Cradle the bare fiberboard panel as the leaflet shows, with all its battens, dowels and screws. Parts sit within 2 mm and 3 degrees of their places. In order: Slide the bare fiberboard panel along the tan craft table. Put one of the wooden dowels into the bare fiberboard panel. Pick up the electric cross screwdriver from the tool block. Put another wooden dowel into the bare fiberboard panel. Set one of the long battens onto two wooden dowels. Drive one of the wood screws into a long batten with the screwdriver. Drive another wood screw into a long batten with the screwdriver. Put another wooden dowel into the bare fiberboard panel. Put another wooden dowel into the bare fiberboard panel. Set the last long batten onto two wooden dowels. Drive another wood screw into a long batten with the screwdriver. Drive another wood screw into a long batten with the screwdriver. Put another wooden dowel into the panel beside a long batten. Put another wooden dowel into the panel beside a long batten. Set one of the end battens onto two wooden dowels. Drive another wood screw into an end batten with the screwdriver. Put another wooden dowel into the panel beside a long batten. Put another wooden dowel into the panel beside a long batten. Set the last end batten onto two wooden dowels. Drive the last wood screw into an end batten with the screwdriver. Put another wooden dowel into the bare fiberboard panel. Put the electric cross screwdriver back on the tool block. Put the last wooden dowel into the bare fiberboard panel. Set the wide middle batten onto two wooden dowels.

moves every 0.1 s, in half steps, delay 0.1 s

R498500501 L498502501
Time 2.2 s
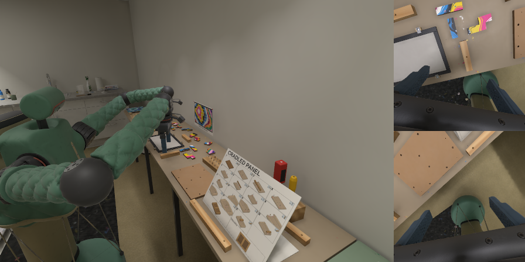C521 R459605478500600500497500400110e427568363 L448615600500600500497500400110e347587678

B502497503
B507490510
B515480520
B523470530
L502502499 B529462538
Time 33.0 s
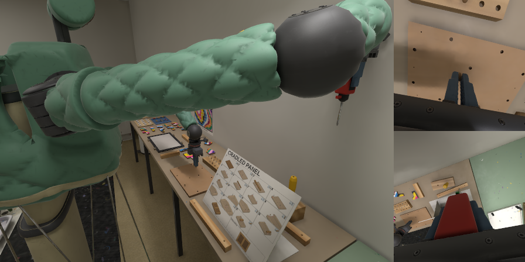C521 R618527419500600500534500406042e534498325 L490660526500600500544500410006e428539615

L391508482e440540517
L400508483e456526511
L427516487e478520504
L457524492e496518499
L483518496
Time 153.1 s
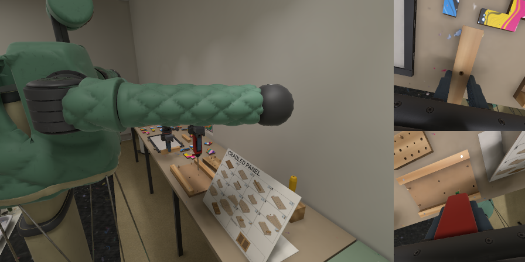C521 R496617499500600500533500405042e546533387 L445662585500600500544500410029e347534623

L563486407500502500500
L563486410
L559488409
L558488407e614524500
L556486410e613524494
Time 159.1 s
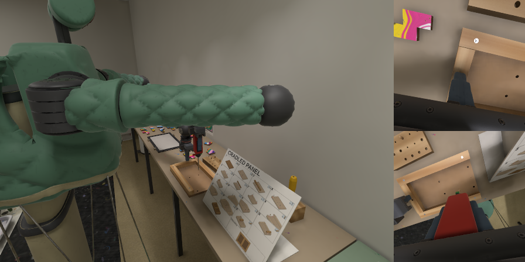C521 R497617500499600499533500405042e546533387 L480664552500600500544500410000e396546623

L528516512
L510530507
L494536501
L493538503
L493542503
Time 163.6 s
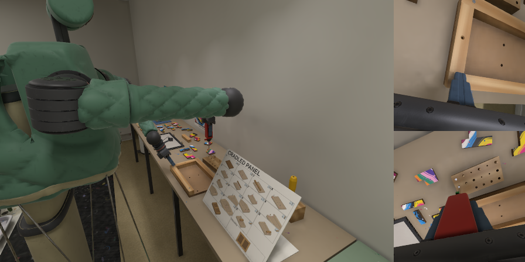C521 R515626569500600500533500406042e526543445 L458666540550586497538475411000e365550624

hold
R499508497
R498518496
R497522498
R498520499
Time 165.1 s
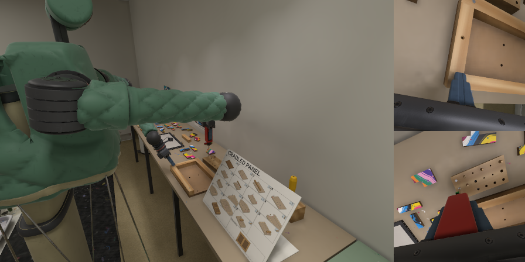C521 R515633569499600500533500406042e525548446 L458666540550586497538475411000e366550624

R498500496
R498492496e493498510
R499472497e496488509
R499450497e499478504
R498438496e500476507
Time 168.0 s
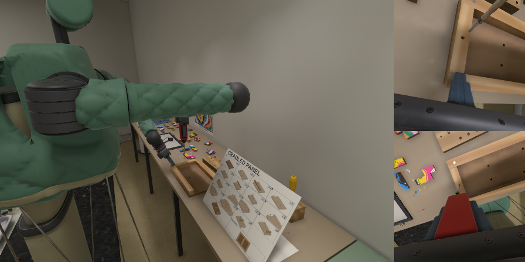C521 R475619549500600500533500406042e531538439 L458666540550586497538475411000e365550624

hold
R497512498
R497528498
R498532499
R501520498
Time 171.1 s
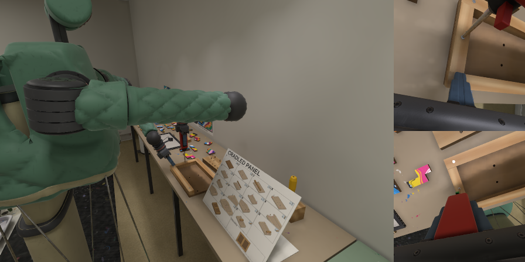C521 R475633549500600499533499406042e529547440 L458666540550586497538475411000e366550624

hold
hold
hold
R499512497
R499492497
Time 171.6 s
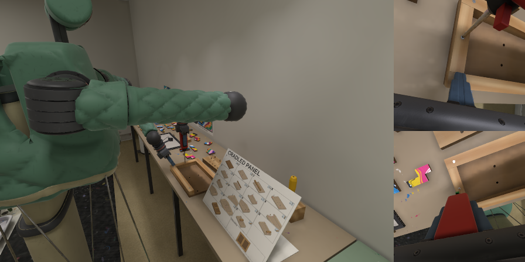C521 R475633549500600499534499406042e529547440 L458666540550586497538475411000e366550624

R500468493e503486499
R497438479e513468485
R498424457e521460469
R499442422e530472445 L498510499
R502470393e536478425 L498506499
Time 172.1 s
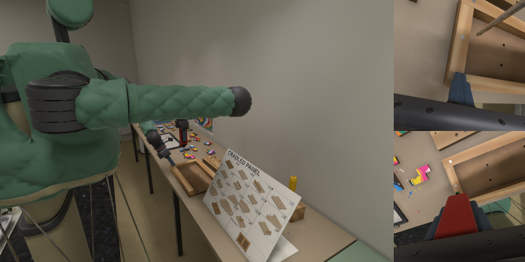C521 R475622544500600500532500405042e532541436 L458666540550586497538475411000e365550624

R504490380e536488415 L498488499
R504492377e534494407 L502466501501500503520
R505492378e531492405 L520450506501500506500
R508492377e526492404 L541454514500500510500
R516492380e525494396 L571474524500500517500
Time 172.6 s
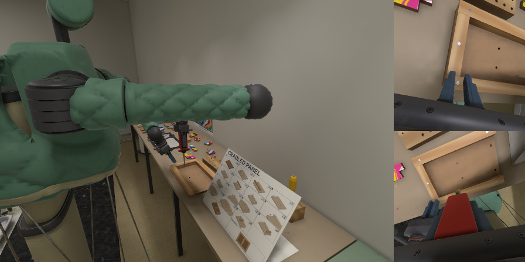C521 R476620514500600501533501405042e541536413 L460659541548588497539476411020e364547624

R524494379e521494386 L596490533501500523500
R535494384e515486389 L607500534502500526500
R542494384e511484380 L608500537504500527500
R547492387e505484378 L603500536504500527500
R551492389e500486372 L603498536502500526500e615492486
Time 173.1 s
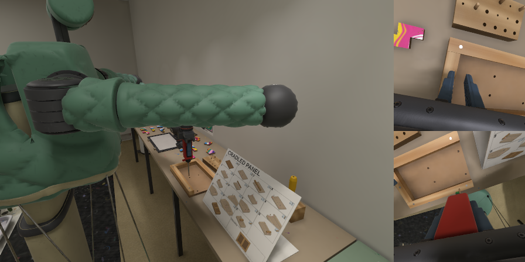C521 R485619485499600500533501405042e547532383 L485658550529596498542486411020e384545625

R556490393e492484369 L603498536502500526500e623492479
R560490398e485484372 L602498535502500526500e621490475
R562494397e480484373 L601500537504500527500
R561494399e474486378 L597500535502500526500
R551492418e476488404 L566510523503500517500
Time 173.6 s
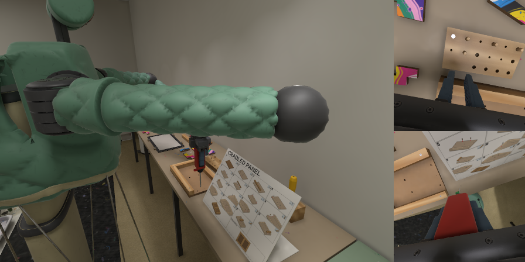C521 R500618459499600500533501405042e544528349 L511658560506600500544497410020e411542620

R535494441e482496434 L534522511502500508500
R516494470e490498469 L508518506
hold
hold
hold
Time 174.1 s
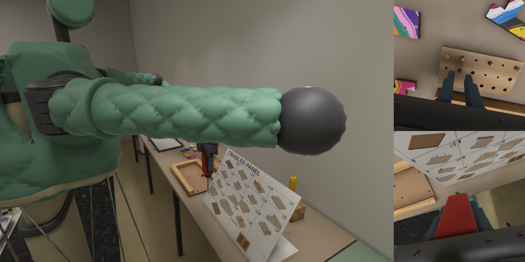C521 R507617449500600500533500405042e540526333 L519661563500600500544500410020e422543617

hold
L501498496
R501498496
L501498496
hold
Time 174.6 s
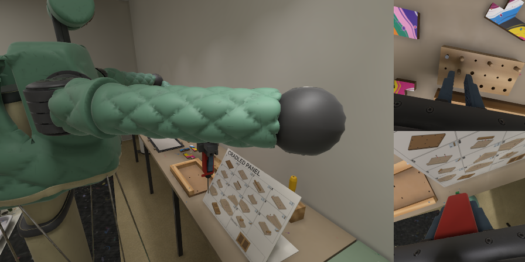C521 R508617449499600500532500405042e540526333 L519661562500600500544500410020e422543617

R498496499
hold
hold
L497510498
L497524498
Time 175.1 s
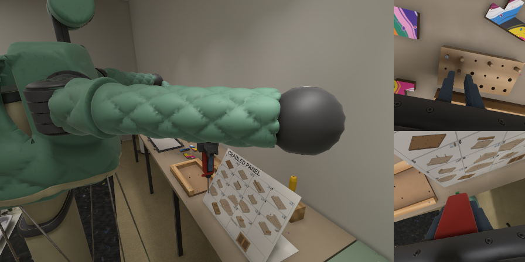C521 R508617449500600500533500405042e540526333 L519662563500600500544500410020e422543617

L498530496
L499526497
L498516499
hold
hold
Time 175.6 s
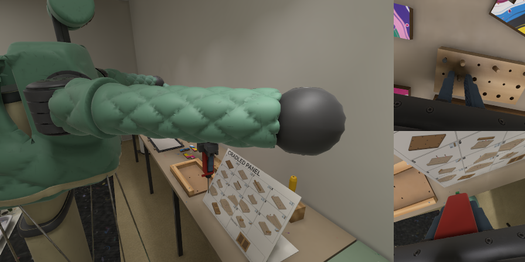C521 R508617449499600500533500405042e540526333 L519668563500600500544500410020e424547616

L498494496500500500480
hold
L499496497
hold
hold
hold
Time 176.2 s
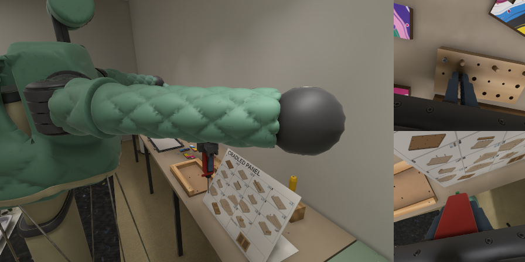C521 R508617449500600500533500405042e540526333 L519668562500600500544500410006e424547616

L498474499
L497452493
L490446472
L482460442
L472478413e533502486
L467494395e541510482
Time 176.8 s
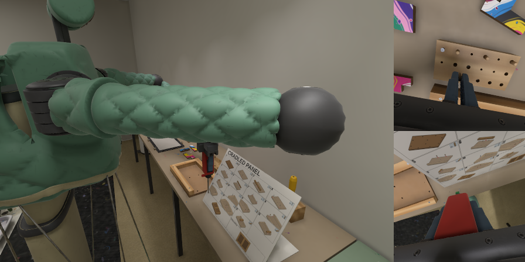C521 R507617449500600500533500405042e540526333 L517660557500600500544500410006e422544617

L465502384e550518476
L463504383e552524473
L462504385e555528469
L460506384e557530466
L462504382e560534461
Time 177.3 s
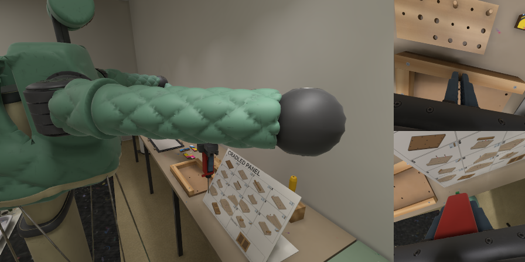C521 R508617449499600500533500405042e540526333 L509660529500600500544500410006e432547612

L462504385e564534456
L464504386e563538453
L462504382e568538447
L462504385e567540444
L465506392e564540442
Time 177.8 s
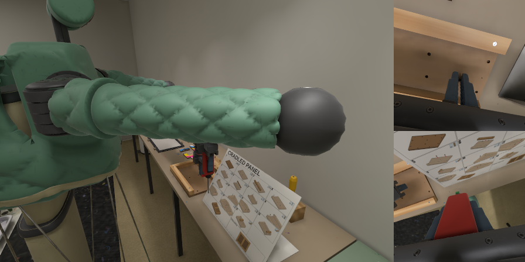C521 R508617449500600500533500405042e540526333 L500662500500600500544500410006e447556602

L475516420e547538452
L483524450
L490520479
hold
hold
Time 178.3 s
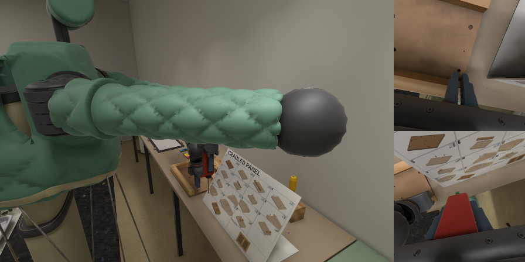C521 R508617448499600500533500405042e540526333 L495666482500600500544500410006e457564592

hold
hold
hold
L497498501
L496498502
hold
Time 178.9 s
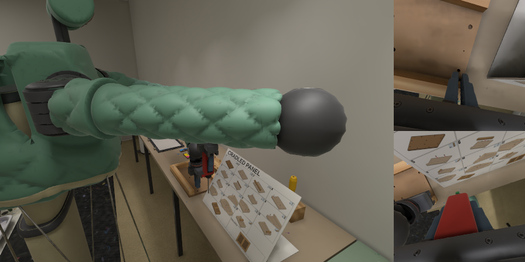C521 R508617449499600500533500405042e540526333 L495666482500600500544500410006e457564592

hold
L497498501
hold
L497504501
L498516499
L498520499
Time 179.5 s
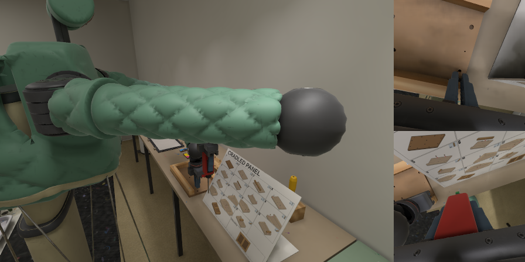C521 R508617449499600500533500405042e540526333 L494667483500600500544500410006e456564593

L498514499
L499506502
L499504502
L497502501
hold
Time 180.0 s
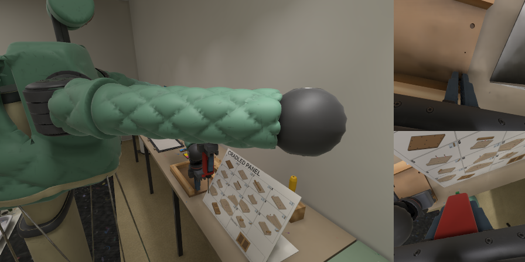C521 R508617449499600500533500405042e540526333 L495670482500600500544500410006e456566592

hold
L497506501
L497512501
L497516501
L497516501
L497514501
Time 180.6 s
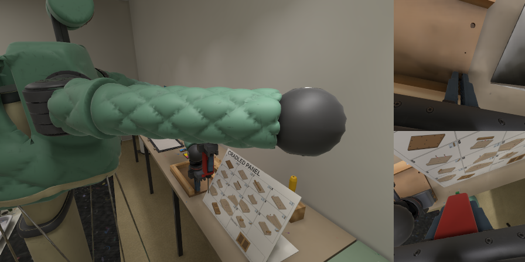C521 R508617449500600500533500405042e540526333 L495671482500600500544500410006e456567592

hold
L499506502e509498494
L497500501500500500514e508496496
L499498502
hold
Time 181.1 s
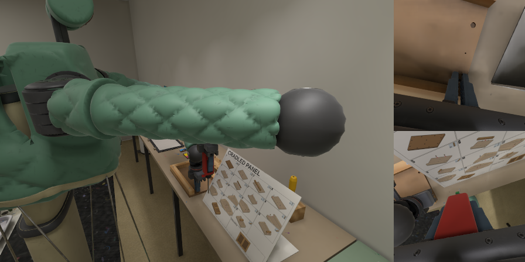C521 R508617449499600500533500405042e540526333 L495672482500600500544500410006e457567591

L497496501
hold
hold
L498492499
L498474499
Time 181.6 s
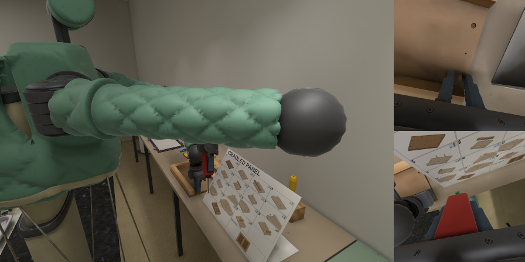C521 R508617449500600500533500405042e540526333 L494672483500600500544500410021e457567592

L501454503
L506452526
L516464552
L525474577e464462539
L533480590e463460537
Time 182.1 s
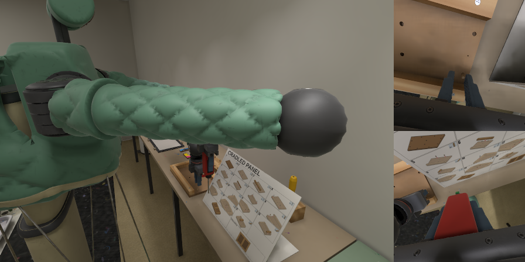C521 R508617448499600500533500405042e540526333 L496664488500600500544500410021e453561596

L544486592e466464532
L556488591e473470525
L566490581e485478514
L574490577e496482507
L577490572e504484501
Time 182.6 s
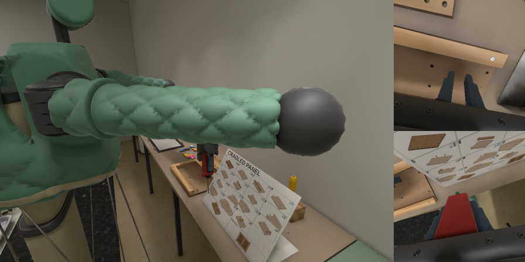C521 R508617449500600500532500405042e540526333 L509661510500600500544500410021e444552605

L574492572e509488497
L574490572
L574490569
L574490569
L570492564e521498487
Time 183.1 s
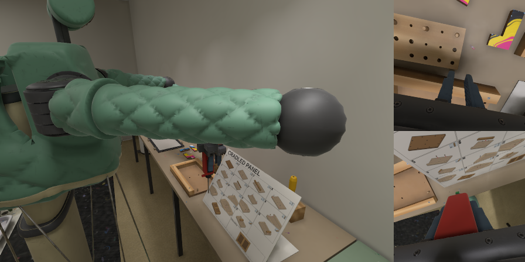C521 R508617449499600500533500405042e540526333 L528659529500600500544500410021e444548606

L548506547
L528518526
L510518510
hold
hold
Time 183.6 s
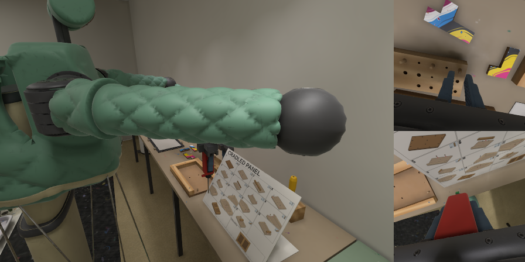C521 R508617449499600500533500405042e540526333 L540661540500600500544500410021e446548604

hold
hold
hold
L498496496
hold
hold
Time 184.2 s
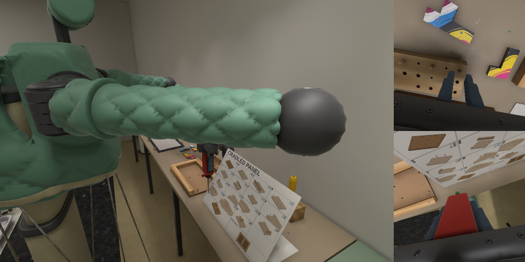C521 R508617449500600500533500405042e540526333 L540661540500600500544500410021e446549604

hold
L497510498
L497524498
L498532499
L501526498
L499516497
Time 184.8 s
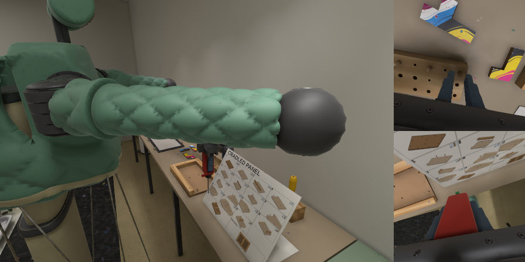C521 R508617449500600500533500405042e540526333 L539666540500600500544500410021e447551603

hold
hold
L497496501501500498480
hold
hold
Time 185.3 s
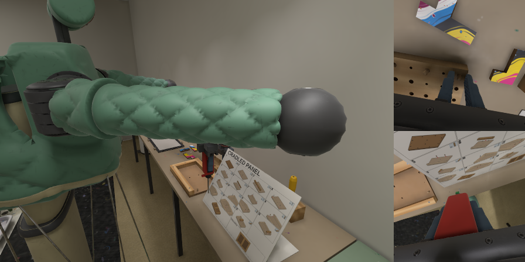C521 R508617449500600500533500405042e540526333 L540668540500600500544500410021e447552603

hold
hold
hold
hold
L497474498e511490495
L494452494e508482498
